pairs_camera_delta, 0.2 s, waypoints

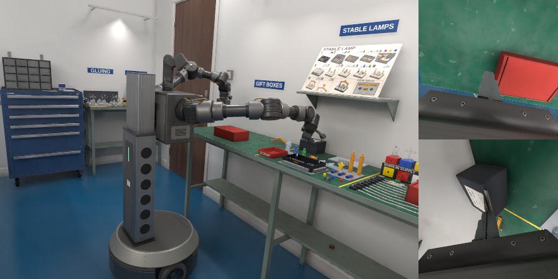R 603 -12 1633, 24 41 88, -55 80 -23, 0. L 98 -184 2025, -7 97 22, 59 22 -78, 0. Base. Camera 418, 7 -97 -23

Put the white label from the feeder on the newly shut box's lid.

R: position x=-1 y=-3 z=-2 rotation rx=+0.0 ry=+0.0 rz=+0.1 grip=-1 | L: position x=+0 y=+0 z=+0
